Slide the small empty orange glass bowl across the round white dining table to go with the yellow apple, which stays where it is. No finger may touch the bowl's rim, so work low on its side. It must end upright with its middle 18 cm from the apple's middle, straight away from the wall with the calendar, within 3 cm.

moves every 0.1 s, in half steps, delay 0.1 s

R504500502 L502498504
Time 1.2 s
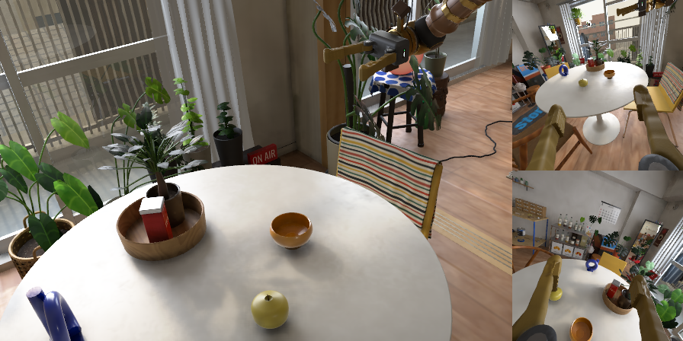C531 R537574467411507454454495589100e622523445 L623615356420513558557490581100e734581296

R500508504502498498500
R494524506504494496500
R482554510508486492500
R470586515514478486500 L502500504
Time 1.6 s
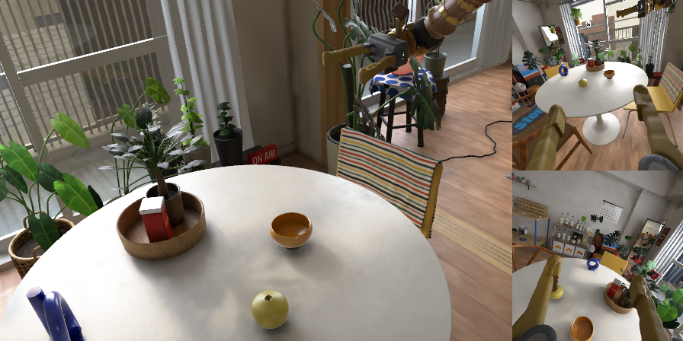C531 R536577467413509452451494587100e618524447 L623615356420513558557489581100e734580296

R462612521516474482500
R460626523518470480468
R462632525520468480500
R461634527520468480500
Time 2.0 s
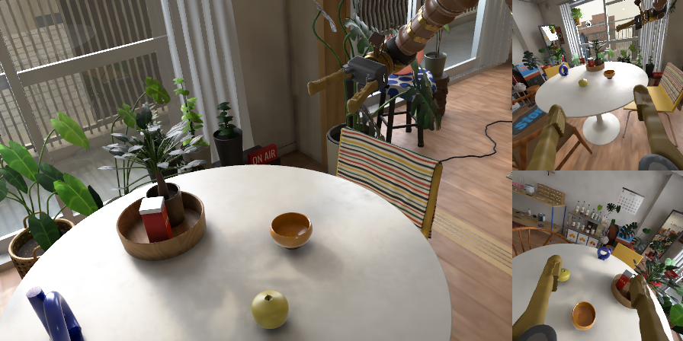C531 R529597470424523440437492577088e600535454 L623615356420514558557489582100e734581296

R463636529522468478500
R463634529522468478500e417608540
R465634531522468478500
R465634533522468478500
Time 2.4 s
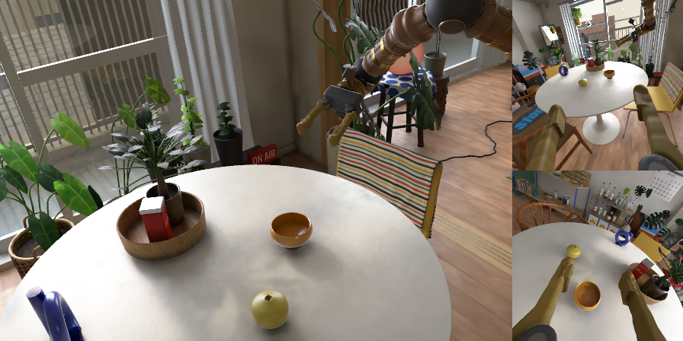C531 R522620474440540430422492562068e586551462 L623615356420514558557489582100e734581296

R467634537522468478500
R467634537522468478500
R469630539520468480500
R471626539520470480500
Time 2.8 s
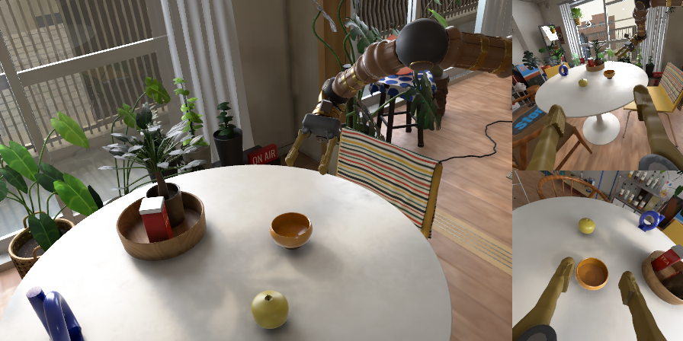C531 R516642480460555426411496545068e577571471 L623615356420514558557489582100e734581296

R477608536518474482500
R483584528516480486500
R492552518510488492500
hold
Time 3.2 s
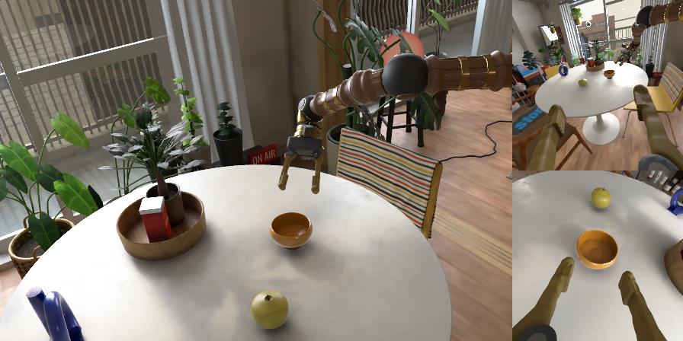C531 R512658485476564427405500532068e575587480 L623615356420514558557489581100e734581296

R502508504
hold
hold
hold
hold
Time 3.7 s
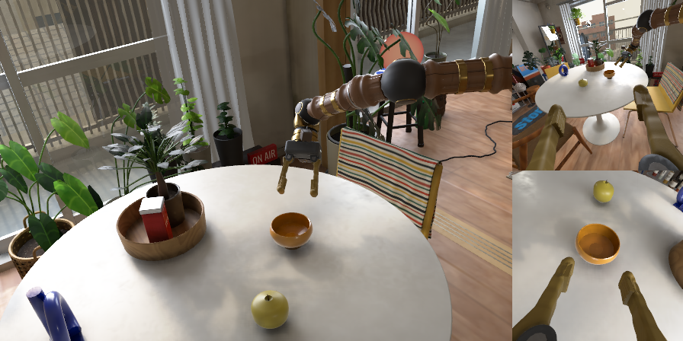C531 R512659486476565428405500532068e575588480 L623615356420513558557489581100e734581296

hold
R504496500
hold
R506496500
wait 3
R504508498
R502520494
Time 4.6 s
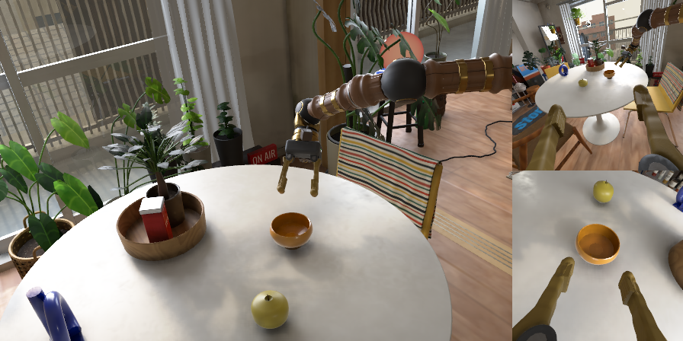C531 R512659485476565428405500532068e575588480 L623615356420513558557489581100e734581296

R500542488
R498558484502500500500
R498570478
R499570474
